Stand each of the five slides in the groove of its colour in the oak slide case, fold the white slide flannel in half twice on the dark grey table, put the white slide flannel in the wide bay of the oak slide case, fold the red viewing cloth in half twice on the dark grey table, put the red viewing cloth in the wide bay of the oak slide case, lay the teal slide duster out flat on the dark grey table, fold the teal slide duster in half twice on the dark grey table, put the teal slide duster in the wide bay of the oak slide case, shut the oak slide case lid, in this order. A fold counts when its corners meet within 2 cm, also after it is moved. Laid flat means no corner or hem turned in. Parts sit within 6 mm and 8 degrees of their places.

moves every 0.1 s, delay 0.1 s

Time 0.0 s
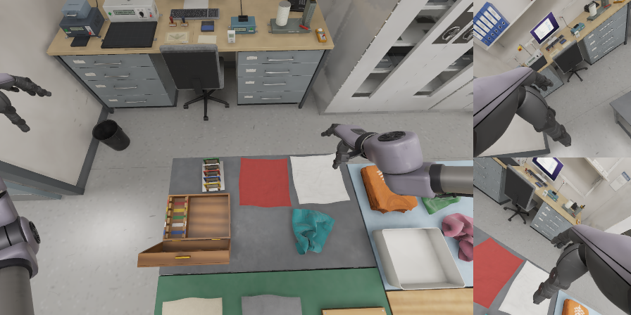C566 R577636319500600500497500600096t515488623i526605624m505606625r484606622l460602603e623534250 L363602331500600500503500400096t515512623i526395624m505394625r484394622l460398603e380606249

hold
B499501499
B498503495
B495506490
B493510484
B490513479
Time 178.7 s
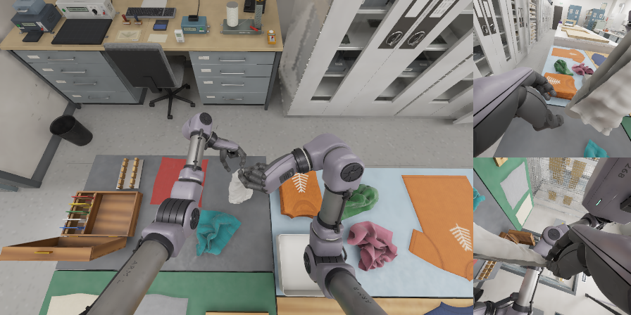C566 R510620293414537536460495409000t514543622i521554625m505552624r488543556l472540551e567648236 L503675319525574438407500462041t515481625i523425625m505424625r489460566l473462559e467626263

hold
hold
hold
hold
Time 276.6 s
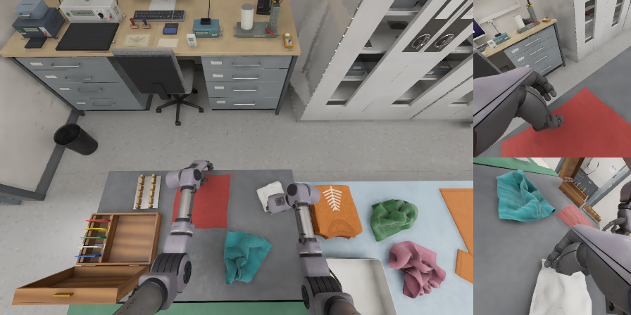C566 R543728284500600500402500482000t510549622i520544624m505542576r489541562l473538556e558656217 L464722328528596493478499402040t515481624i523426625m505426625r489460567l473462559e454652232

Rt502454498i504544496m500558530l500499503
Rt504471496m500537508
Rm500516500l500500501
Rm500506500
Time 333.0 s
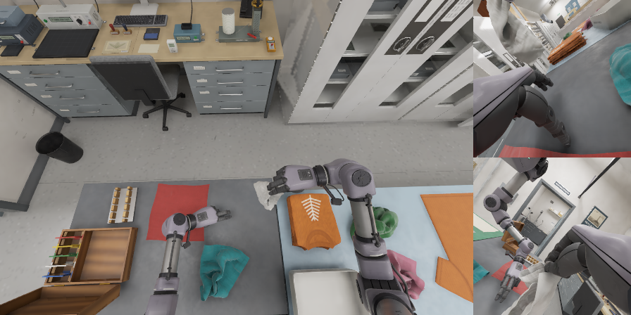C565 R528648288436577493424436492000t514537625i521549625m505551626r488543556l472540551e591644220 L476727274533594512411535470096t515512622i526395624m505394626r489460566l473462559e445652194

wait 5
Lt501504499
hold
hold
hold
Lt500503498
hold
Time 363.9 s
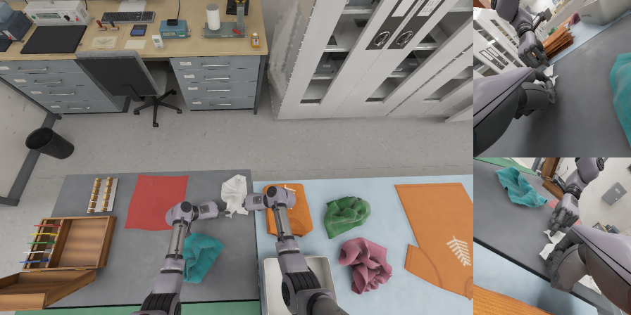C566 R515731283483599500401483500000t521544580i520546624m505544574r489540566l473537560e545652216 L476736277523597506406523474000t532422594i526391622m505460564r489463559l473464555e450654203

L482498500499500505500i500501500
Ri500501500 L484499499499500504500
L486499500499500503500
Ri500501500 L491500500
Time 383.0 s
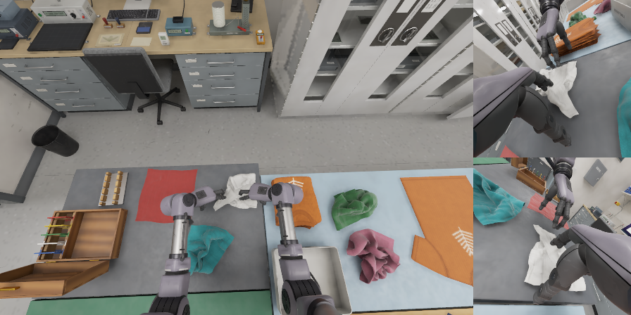C565 R518715293485599499404486526096t515488623i526601626m505606625r489540566l473537560e545650214 L471715290514599501416512447096t515512623i526394624m505394626r489460566l473462559e456650203

Re502487504 Le498487503
Re503484505 Le497484504
Re503483505 Le497484505
R500500500e502485505 L500500500e498485505
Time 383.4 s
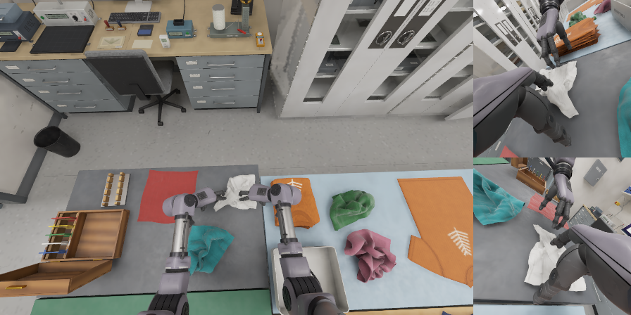C566 R517721295485599499404486526096t515488623i526601626m505606625r489540566l473537560e545651217 L470721292514599501417512446096t515512623i526394624m505394626r489460566l473462559e454652206

Re501488504 L500499500e498488504
R500499500 Le499493502
hold
hold
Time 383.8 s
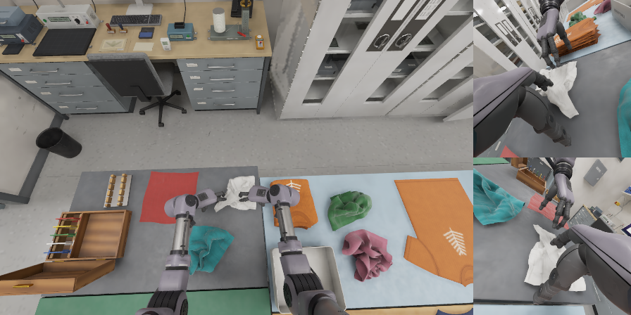C565 R517727295485599499405486527096t515488623i526601626m505606625r489540566l473537560e545652218 L471727292514599500416512448096t515512623i526394624m505394626r489460566l473462559e453653208

hold
hold
L500500500
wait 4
Rt500503501i500502499m500499500 Lt500497501
R499502500499502500500t500508501i500499499m500496500 L502501500499500500500t500492502i500504501m500503500
R499503500498505499500t500511501i500496499m500492500 L504503500498499501500t500489501i499507501m500507500
R499504500498507498500t500512500i499494499m500490500 L506504500498499501500t500488501i499509501m500510500
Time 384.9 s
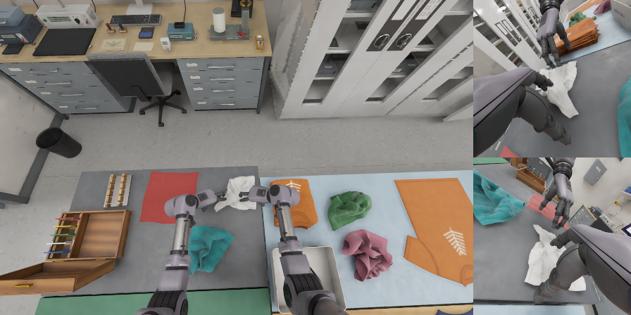C565 R517727295485599499405486528095t515491624i525599626m505605625r489540566l473537560e544652218 L471727292514599500416512448096t515509624i526396625m505395625r489460566l473462559e453653208

R499505499497508498500t500511500i499494499m500489500 L507505499498499501500t500490500i499509500m500510500
R498506499496508498500t500511500i499493499m500490500 L507505499497499501500t500490500i499510500m500510500
R498506500496509498500t500511500i499492500m500490500 L508505500497499501500t500490500i499510500m500511500
R499505500497509498500t500507500i499490500m500490500 L508506500497499501500t500489500i499510500m500511500
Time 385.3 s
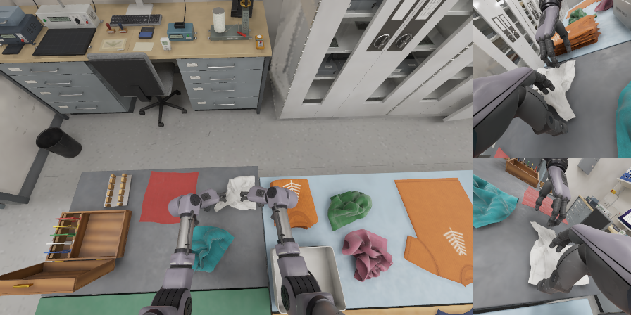C566 R517730294488599495408491539070t515506624i525591626m505591625r489540566l473537560e542652217 L474729291512599496416508446071t515495625i525409626m505408625r489460566l473462559e456652210

R499506499497509498500t500505500i499490500m500489500 L508506500497499501500t500491500i499510500m500511500
R498506499497509498500t500503500i500495500m500495500 L508505499497499501500t500498500i500505500m500505500
R498505500497508498500t500503500i500496500m500495500 L507505500498499501500t499498500i500504500m500505500
R499504500497507499500t500503500i500496500 L506505500498499501500t500499499m500502499
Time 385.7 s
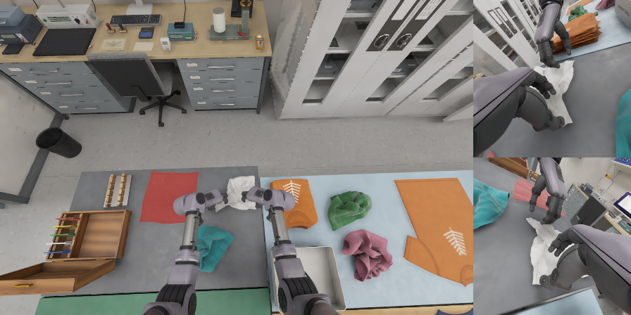C565 R516732294490599492414495551050t515514624i523579625m505579625r489540566l473537560e540652216 L477732291511599492417505444049t516484625i523420626m505420626r489460566l473462559e458652212

R499504500498506499500i500498500m500498500l500500499 L505504500498499501500t500489498i500506499m500506498r500500498l500500499
R499507500499504499500t501511499i500494499m500495499r500501498l500500498 L503506500t500499500i500502500m500502500r500501500l500500501
R499510499t500499500i500499500m500500501r500501500l500501500 L501510499t500494499i500504499m500503500r500500499l500500499
R500511500t500498500m500501500l500500501 L500512500t500504501i500499500m500499501r500500501l500500501
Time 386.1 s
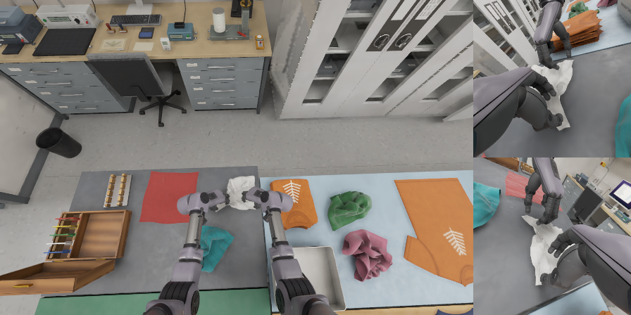C565 R516734294491599490419498558044t515517624i523576625m505576625r489540566l473537559e539651215 L479734291510599490418502443039t515479624i523425625m505425624r489460565l473462559e460651214

R501511500r500500501l500500501 L500511500
R500509501 L500508500
R500506501 L500506500
R500504500 L500505500l500500499
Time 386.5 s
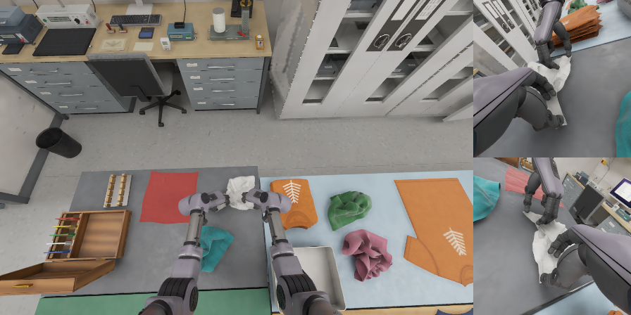C565 R516739294491599490419499559043t515517624i523575625m505576625r489541566l473537560e540651218 L479739291510599490418502443042t515482625i523424625m505424625r489460566l473462560e459651216

R500504500 L499504500
R500503500 L499502500
L500501500
Rm500500501
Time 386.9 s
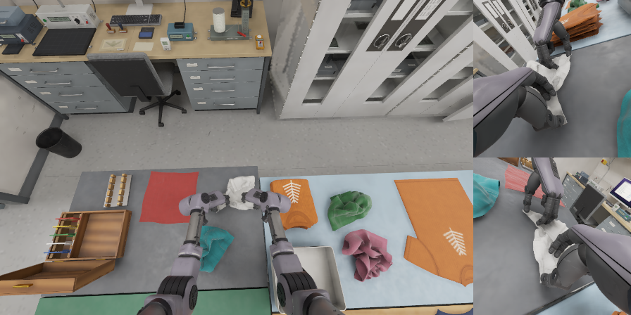C565 R516740294491599490419498559043t515517624i523575625m505576625r489541566l473537560e540651219 L479740291510599490418502443043t515482625i523424625m505424625r489460566l473462559e459651217

hold
Rt499502500i500498500m500499501 Lt500497499i500501500m500501500
Rt500505500i500495500m500496500 Lt500494499i500505500m500504500
Rm500495500 Lt500495500
Rt500504500i500495500m500495500 Lt500496500i500504500m500504500
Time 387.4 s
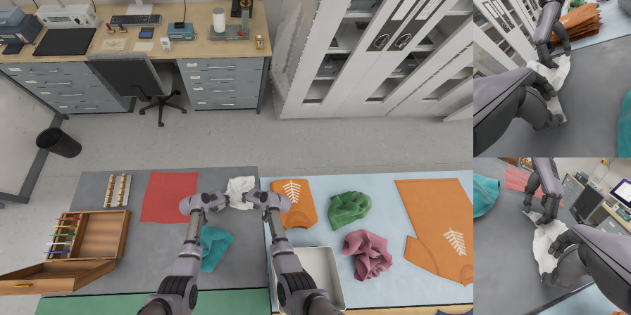C565 R516740294490599490419498559038t515520624i523572625m505573625r489541566l473537560e540651219 L479740291510599490418503443036t515478624i523427625m505427625r489460566l473463559e459651217

Rt500504500i500495500m500496500 Lt500497500i500504500m500504500
Ri499495500m500496500 Lt500497500i500504500m500504500
Rt500504500i499495500m500496500 Lt500497500i500504500m500504500
Rt500504500i499494500m500496501 Lt500497500i500504500m500504500
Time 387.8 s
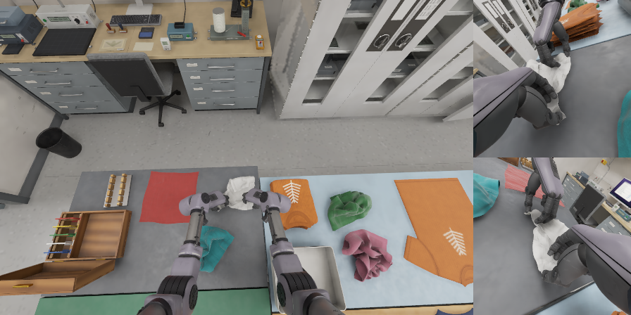C565 R516740294491599490419498559028t515524624i522566625m505568625r489541566l473537560e540651219 L479740291510599490418502443028t515475624i522432625m505432625r489460566l473463559e459651217

Rt500504500i499494500m500496501 Lt500496500i500504500m500504501
Rt500504500i499494500m500496501 Li500504500m500504501
Rt500504500i499494500m500495500 Lt500496500i500504500m500504500
Rt500504500i499494500m500495500 Lt499496500i500504500m500505500
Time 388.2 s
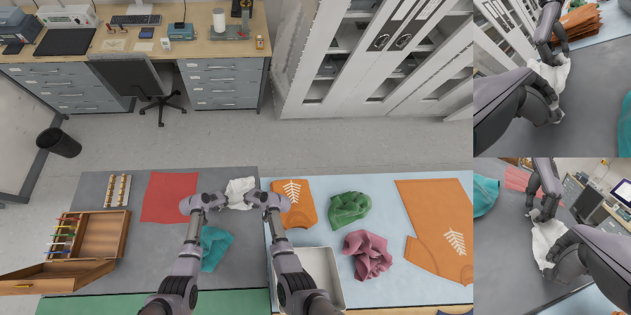C565 R516740294491599490419498559016t515529624i521559626m505562625r489541566l473537560e540651219 L479740291510599490418503443019t516471624i522437625m505437625r489460566l473463559e459651217

Rt500504500i499494499m500495500 Li500505500m500505500
Rt500504500i499493499m500496500 Lt500496500i500505500
Rt500504500m500496500 Lt500496500i500505500m500504500
Rt500505500i500495499m500496500 Lt500496500i500505500m500504500
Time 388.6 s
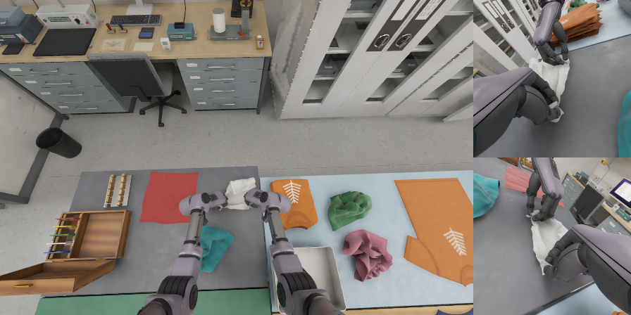C565 R516740294491599490419498559005t515534624i521551625m505557625r489541566l473537560e540651219 L479740291510599490418502443009t515466624i521443625m505441625r489460566l473463559e459651217

Rt500505500m500496500 Lt500496500i500505500m500504500
Rt500506500m500496500 Lt500495500i499505500m500504500
Rt500507499m500496500 Lt500495500i499506499m500505500
Rt500503499m500495500 Lt500493499i499507498
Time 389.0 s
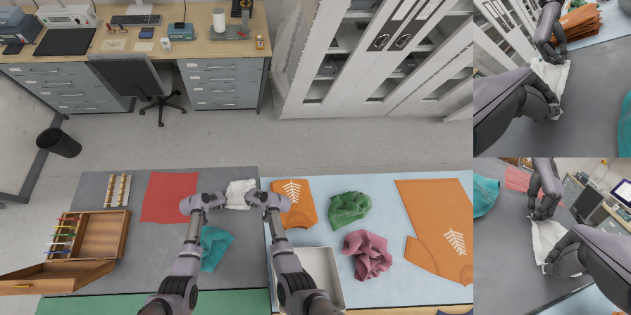C565 R516740294491599490419498559001t515536625i521550625m505553625r489541566l473537560e540651219 L479740291510599490418502443003t515464625i521446626m505445625r489460566l473463559e459651217

Rt500505499i500498500m500499500 Lt501493499m500505500
R501502498t501514496i499494498m500496498r500500499l500500499 Lt501495499i500503499m500501500
Rt502524491i499489495m500492495r500500497l500500497 Lt502485495i499508497m500505497r500500499l500500499
Rt503530487i499485494m500488493 Lt503476491i499513495m500509495r500500497l500500498
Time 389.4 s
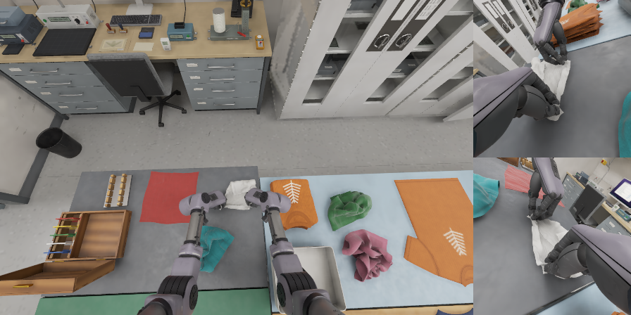C565 R515740294491599490419498559000t515537625i521551626m505552625r489541566l473537559e540651219 L479740291510599490418503443000t514463626i521448626m505447626r489460566l473462559e459651217

Rr500500497l500500497 Lt504470487i499517493m500513493l500500497
Rr500500497 Lr500500497
Rl500500498 Lr500500497l500500498
Rr500500497l500500498 Lm500511494r500500497l500500498
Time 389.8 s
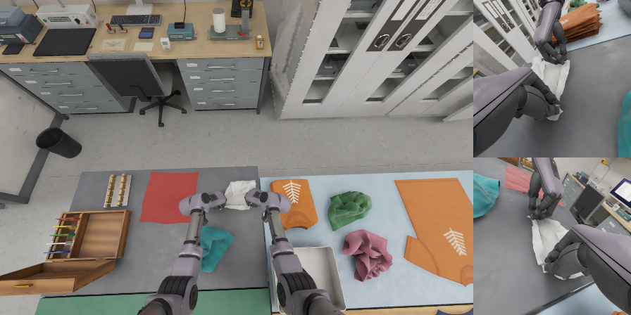C565 R516740294491599490419498559000t515538625i521551626m505551625r489541561l473537556e540651219 L479740291510599490418502443000t514462625i521449626m505449625r489460562l473462556e459651217

Rl500500498 Lr500500497l500500498
Rr500501497l500501498 Lr500499497l500499498
Rr500501497l500501498 Lr500499497l500499498
Ll500499498
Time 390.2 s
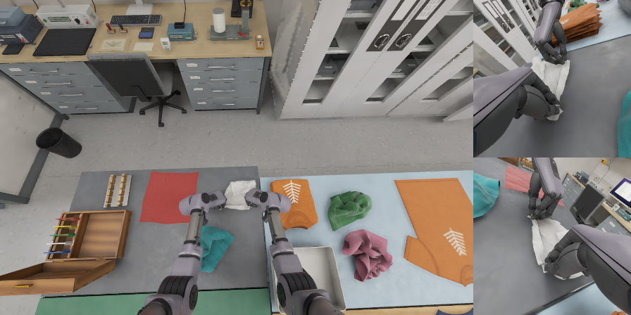C565 R516740294491599490419498559000t515538625i521551626m505551625r488541558l473538553e540651219 L479740291510599490418502443000t514462625i521449626m505449625r488459558l473462553e459651217

Rr500501498l500501499 Lr500499498l500499498
R500500499l500501499
R501496499l500501499 L499497499500498500500r500498499l500499499
R500492499501501501500r500501500l500501499 L499492499501497499500
R500488500502501502500 L500488499501497498500
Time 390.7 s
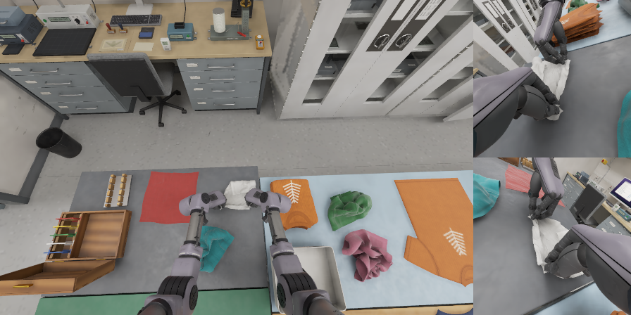C565 R516740294491599490419499559000t515538625i521551626m505551625r488542556l472539551e540651218 L479739291510599490418502442000t514462625i521449626m505449625r488458556l472461551e459651216

R500485500502501502500 L500486500501496498500
R501484501501502502500 L500484501502495498500
R500484500501502502500 L499484501502495498500
R501483501502502502500 L498484502502496498500
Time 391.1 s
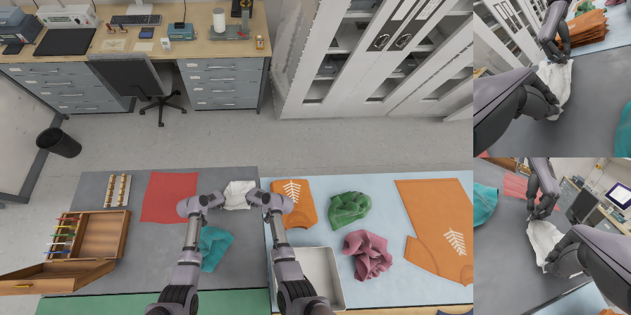C565 R516734294488599492420495560000t515538625i521551626m505551625r488543556l472540551e540652214 L479734291513599492421505438000t514462625i521449626m505449625r488457556l472460551e460652210

R502483503502502502500 L497483504502495497500
R503483505502502503500 L497484504501495497500
R503484505502501503500 L496484505501495498500
R503485506502501502500 L495485506502495498500
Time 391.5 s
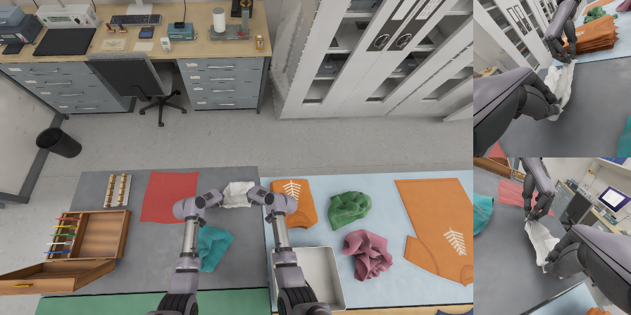C565 R516726295484599496423491563000t515538625i521551626m505551625r488543556l472540551e540652210 L478726292517598496427510432000t514462625i521449626m505449625r488457556l472460551e460652206

R503486506502502502500 L495487506502496498500
R503488505 L495489506501497498500
R504490505501501501500 L496491506501497498500
R502494504 L498494504
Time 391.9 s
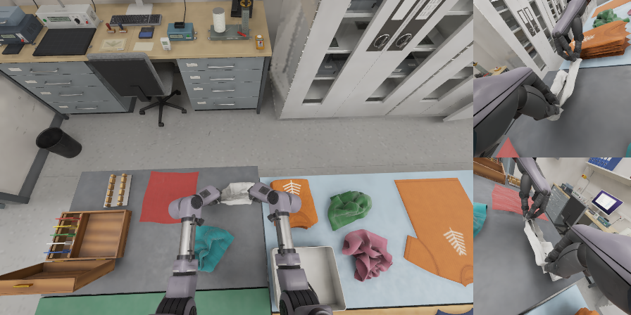C565 R518720298482598499424487564000t515538625i521551626m505551625r488543556l472540551e541652209 L476720295520598500432514428000t514462625i521449626m505449625r488457556l472460551e459652204

hold
hold
hold
hold
R501492504 L498492504
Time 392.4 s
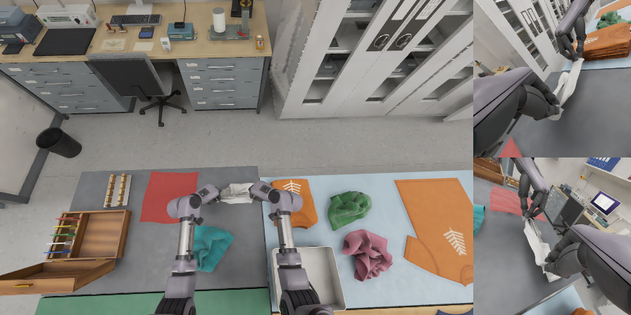C565 R518719299481598499425486564000t515538625i521551626m505551625r488543556l472540551e541652209 L476719296521598501433515427000t514462625i521449626m505449625r488457556l472460551e458652204

R501483508501500501500 L497484508501499500500
R501477511502501501500 L496477512502499500500
R502476512502501501500 L496476513502499499500
R502473514502500501500 L496473515502499499500
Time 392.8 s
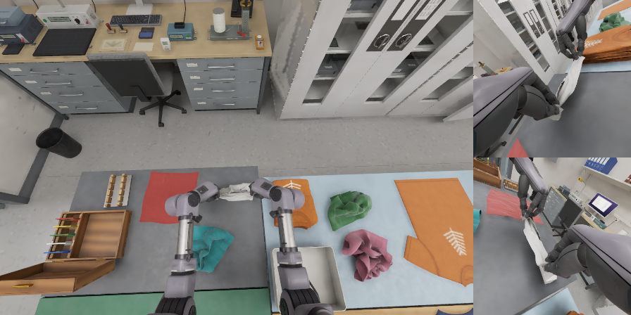C565 R519713302480598501425484564000t515538625i521551626m505551625r488543556l472540551e541652210 L475713299521598502434516427000t514462625i521449626m505449625r488457556l472460551e458652205

R502471518502500501500 L496472517502498499500
R502471518502501501500 L496471519
R501471520502501501500 L496471521502499499500
R500471522502500501500 L496471523502499499500
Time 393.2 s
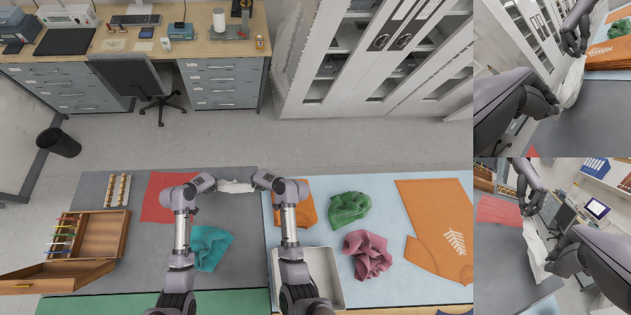C565 R519700309479598504426481564000t515538625i521551626m505551625r488543556l472540551e541652214 L473701306523597505435519426000t514462625i521449626m505449625r488457556l472460551e458652209

R500471524503500501500 L497471524502498499500
R500473524503501501500 L497472524502498499500
R500474524502501501500 L497474524503498499500
R500475524502500501500 L497475525
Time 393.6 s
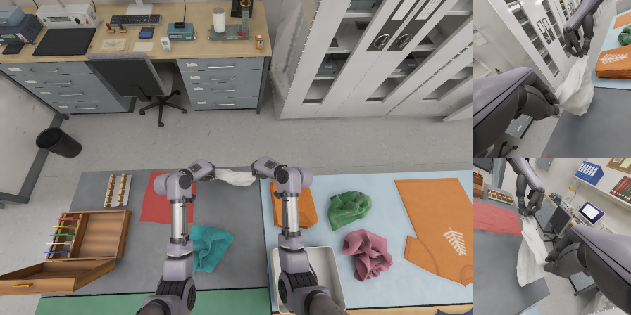C565 R519688319477597508427478564000t515538625i521551626m505551625r488543556l472540551e541651222 L472689317524597509437522425000t514462625i521449626m505449625r488457556l472460551e457651217

R500477525502500501500 L498477525502499499500
R500479524502501501500 L498479524502499499500
R500481522 L498481522502498499500
R500484520502500500500 L498484521
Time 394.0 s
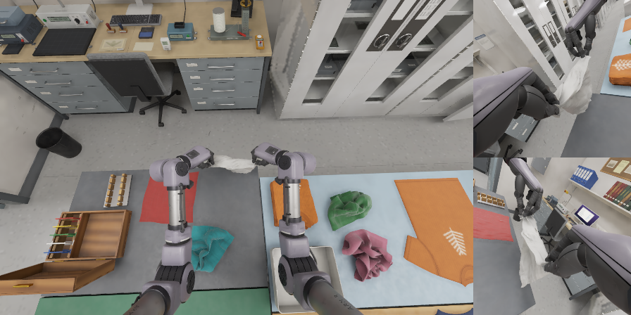C565 R519678329476596511427475564000t515538625i521551626m505551625r488543556l472540551e542649232 L471678327525596512439526425000t514462625i521449626m505449625r488457556l472460551e456650227

R500487518502500500500 L498487518501499500500
R500493511 L499492510
L499498503
hold
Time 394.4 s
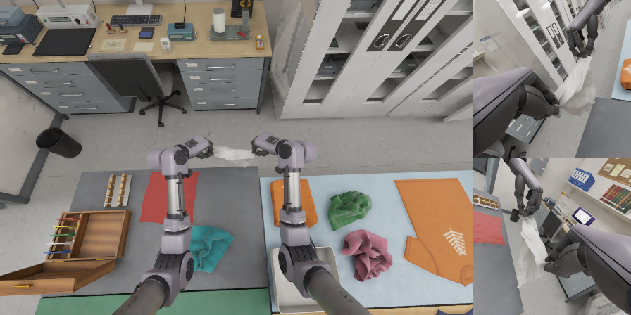C565 R518672337476596513428473564000t515538625i521551626m505551625r488543556l472540551e542647239 L470672335525596514440527425000t514462625i521449626m505449625r488457556l472460551e455648233

hold
R501500500
hold
hold
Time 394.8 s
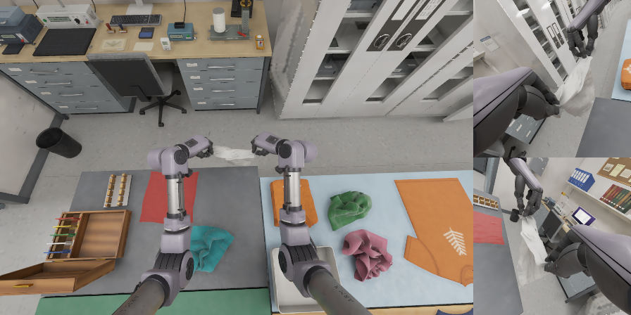C565 R518672337476596513428473564000t515538625i521551626m505551625r488543556l472540551e542647239 L470672335525596514440527425000t514462625i521449626m505449625r488457556l472460551e455648234

hold
hold
hold
hold
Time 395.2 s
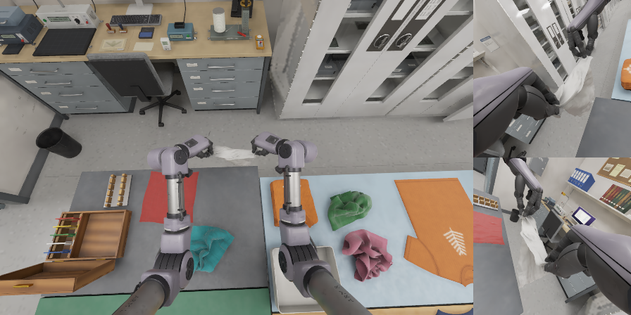C565 R518672337476596513428473564000t515538625i521551626m505551625r488543556l472540551e542647239 L470673335525596514440527425000t514462625i521449626m505449625r488457556l472460551e455648234

hold
hold
hold
hold
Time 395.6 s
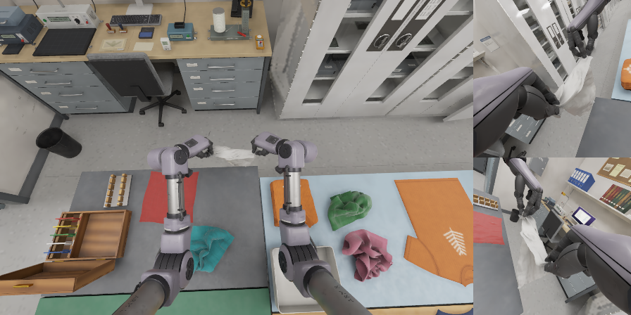C565 R518672337476596513428473564000t515538625i521551626m505551625r488543556l472540551e542647239 L470673335525596514440527425000t514462625i521449626m505449625r488457556l472460551e455648234

hold
R501500504 L500503506499498498500
R500499510 L500506514498496496500
R500497514501501500500 L501507519497494494500
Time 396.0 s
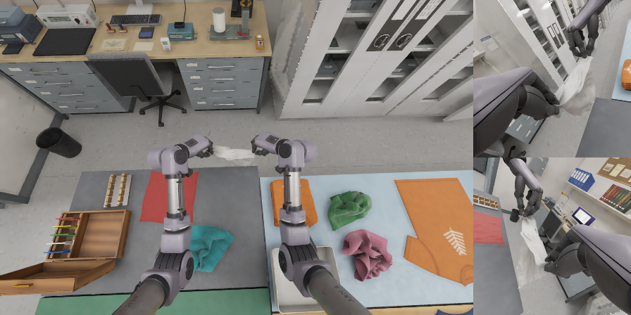C566 R518672337476596513428473564000t515538625i521551626m505551625r488543556l472540551e542647239 L470673336526595514441527424000t514462625i521449626m505449625r488457556l472460551e455647234

R500496514 L502509521497493493500
R500495514 L504511520496493492500
R499494516501500500500 L505512520496493492500
R498493518 L506513520496492491500
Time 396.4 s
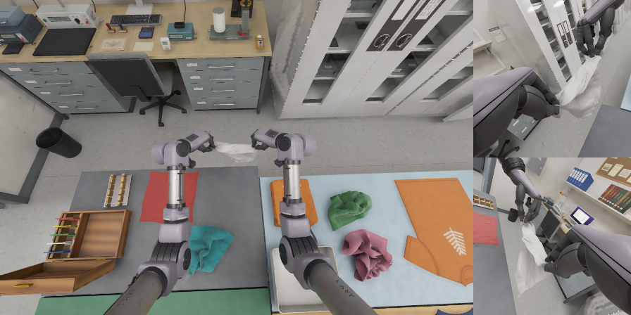C566 R518670343476596514428473564000t515538625i521551626m505551625r488543556l472540551e542644245 L472677344535593512451528417000t514462625i521449626m505449625r488457556l472460551e453645240

R498492517 L507515518495491491500
R498491516501500500500 L509516516495491491500
R498490516 L511517514495492491500
R498490515 L513518512496492491500
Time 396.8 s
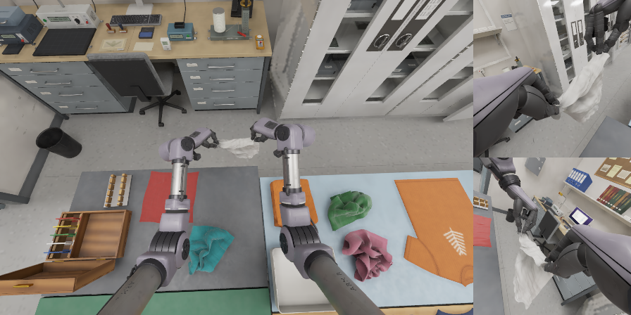C565 R517667351476596515428472564000t515538625i521551626m505551625r488543556l472540551e543641251 L475683352546588510466528410000t514462625i521449626m505449625r488457556l472460551e452642247

R498490514501500500500 L514518512496492492500
R497489512 L514518509496492492500
R497489511501501500500 L514516507497493493500
R497490509 L512516505497494494500
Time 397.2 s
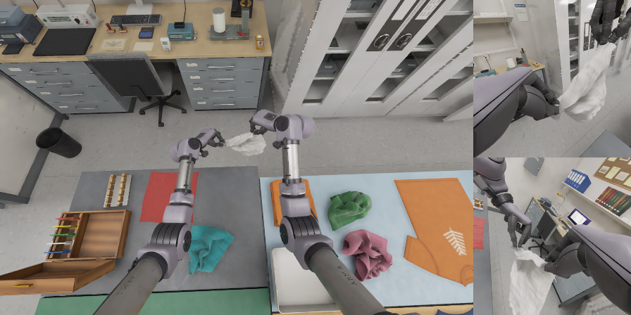C565 R516663357476596516428471563000t515538625i521551626m505551625r488543556l472540551e542637257 L482690357556582510480525405000t514462625i521449626m505449625r488457556l472460551e454639251

R498492508 L511513504497496495500
R499495505 L506508502498497497500
hold
hold
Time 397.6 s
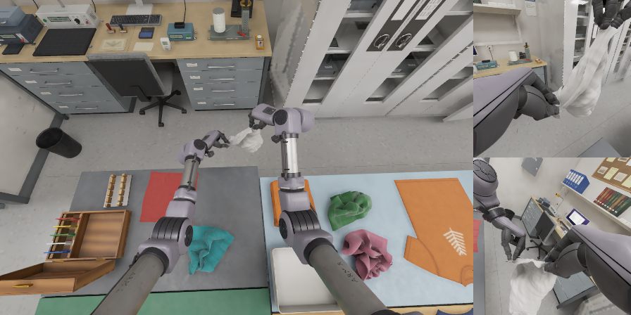C565 R515659360476596517429471564000t515538625i521551626m505551625r488543556l472540551e542635260 L486695359561578510488522403000t514462625i521449626m505449625r488457556l472460551e455637255

hold
hold
hold
hold
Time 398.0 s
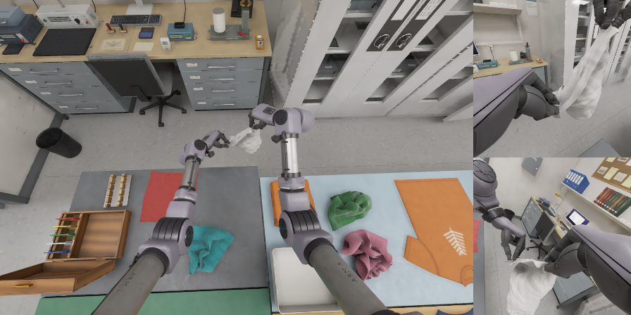C565 R515659360476596517429471564000t515538625i521551626m505551625r488543556l472540551e542635260 L486695359561578511488522403000t514462625i521449626m505449625r488457556l472460551e455637254

hold
hold
hold
hold
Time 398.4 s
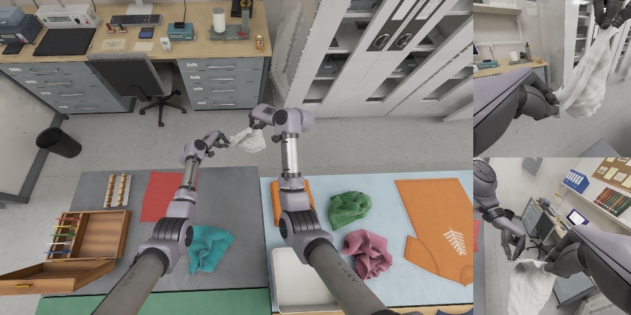C565 R515659360476596517429471564000t515538625i521551626m505551625r488543556l472540551e542635260 L486695359561578511488522403000t514462625i521449626m505449625r488457556l472460551e455637254

hold
hold
hold
hold
